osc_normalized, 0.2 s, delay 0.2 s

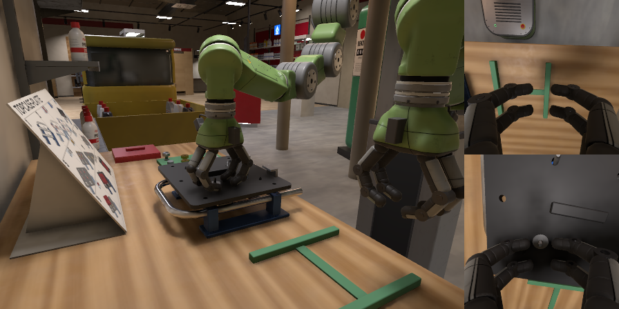R 578 18 67, 0 -1 -100, -98 -21 0, 30, tips 18 -23 131, 18 22 131, -18 21 130, -18 -21 130. L 433 311 112, 0 0 -100, -1 100 0, 24, tips 18 20 131, 18 -20 131, -18 -20 131, -18 20 130. Base. Camera 818 536 302, -44 -85 -28, -89 46 0

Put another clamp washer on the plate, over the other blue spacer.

[0.000, -0.011, 0.045, -0.001, 0.001, -0.028, 0.52, 0.000, 0.000, 0.000, 0.000, 0.000, 0.000, 0.000, 0.000, 0.000, 0.000, 0.000, 0.000, 0.000, 0.000, 0.000, 0.000, 0.000, 0.000, 0.62, 0.000, 0.000, 0.000, 0.000, 0.000, 0.000, 0.000, 0.000, 0.000, 0.000, 0.000, 0.000, 0.000, 0.000, 0.000]
